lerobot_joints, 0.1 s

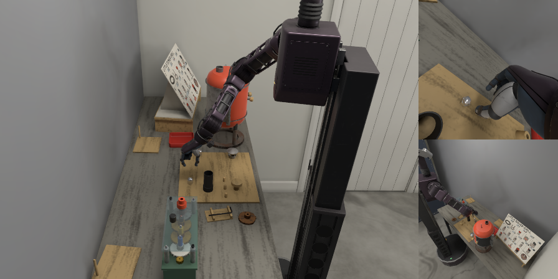R joints 43 34 -100 86 6 -43 86, 426 -96 101, -7 2 -100, 98 20 -6, 22, tips 13 15 105, 13 63 105, 5 36 62, -8 34 56, -18 33 50. Torso joints 918. Base. Camera 135 1104 983, 15 -84 -52, -98 -19 3
{"j1.pos": 43.0, "j2.pos": 34.3, "j3.pos": -99.6, "j4.pos": 85.6, "j5.pos": 5.6, "j6.pos": -42.9, "j7.pos": 86.1, "grip.pos": 27, "thumb_x.pos": 12.7, "thumb_y.pos": 15.2, "thumb_z.pos": 104.6, "index_x.pos": 12.5, "index_y.pos": 63.2, "index_z.pos": 105.5, "middle_x.pos": 5.2, "middle_y.pos": 36.2, "middle_z.pos": 62.4, "ring_x.pos": -8.3, "ring_y.pos": 33.7, "ring_z.pos": 55.7, "little_x.pos": -17.8, "little_y.pos": 32.8, "little_z.pos": 50.1, "t1.pos": 918.4, "forward.pos": 0.0, "left.pos": 0.0, "turn_left.pos": 0.0}

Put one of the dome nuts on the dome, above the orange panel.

{"j1.pos": 37.8, "j2.pos": 28.6, "j3.pos": -97.5, "j4.pos": 77.7, "j5.pos": -4.1, "j6.pos": -42.8, "j7.pos": 91.0, "grip.pos": 27, "thumb_x.pos": 12.8, "thumb_y.pos": 14.6, "thumb_z.pos": 104.8, "index_x.pos": 12.7, "index_y.pos": 63.2, "index_z.pos": 105.7, "middle_x.pos": 5.1, "middle_y.pos": 36.3, "middle_z.pos": 61.8, "ring_x.pos": -8.4, "ring_y.pos": 33.6, "ring_z.pos": 55.3, "little_x.pos": -17.6, "little_y.pos": 32.8, "little_z.pos": 50.2, "t1.pos": 918.4, "forward.pos": 0.0, "left.pos": 0.0, "turn_left.pos": 0.0}
